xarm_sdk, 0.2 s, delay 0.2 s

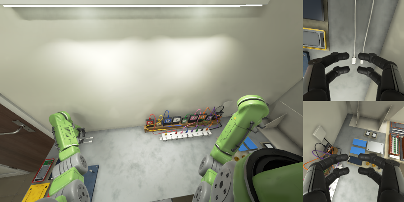R 357 -589 325, 16 -62 -76, -97 -26 1, 20, tips 18 -18 130, 18 18 130, -18 18 130, -18 -18 130. L 538 457 71, -1 0 -100, 100 7 -1, 18, tips 18 17 131, 18 -17 130, -18 -16 131, -18 17 130. Base. Camera 116 -12 804, 71 -11 -70, -15 -99 0
right.set_servo_cartesian([356.8, -588.6, 325.0, 179.5, -40.1, -74.8])
right.set_gripper_position(137)
right.move_thumb(18.4, -18.2, 130.5)
right.move_index(18.4, 18.0, 130.2)
right.move_middle(-18.4, 18.0, 130.1)
right.move_ring(-18.4, -17.9, 130.4)
left.set_servo_cartesian([537.9, 456.5, 70.8, -179.4, 0.0, 94.2])
left.set_gripper_position(121)
left.move_thumb(18.4, 16.9, 130.9)
left.move_index(18.4, -17.1, 130.4)
left.move_middle(-18.4, -16.3, 130.7)
left.move_ring(-18.4, 17.0, 130.2)
base.move(0.0, 0.0, 0.0)

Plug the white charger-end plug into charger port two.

right.set_servo_cartesian([356.4, -588.7, 325.2, 179.5, -40.1, -74.8])
right.set_gripper_position(140)
right.move_index(18.4, 18.0, 130.3)
right.move_middle(-18.4, 17.8, 130.2)
right.move_ring(-18.4, -17.9, 130.5)
left.set_servo_cartesian([542.2, 456.1, 66.8, -179.9, -0.1, 94.2])
left.set_gripper_position(122)
left.move_thumb(18.4, 17.1, 131.0)
left.move_index(18.4, -17.1, 130.5)
left.move_middle(-18.4, -16.5, 130.8)
left.move_ring(-18.4, 17.2, 130.3)
base.move(0.0, 0.1, 0.0)
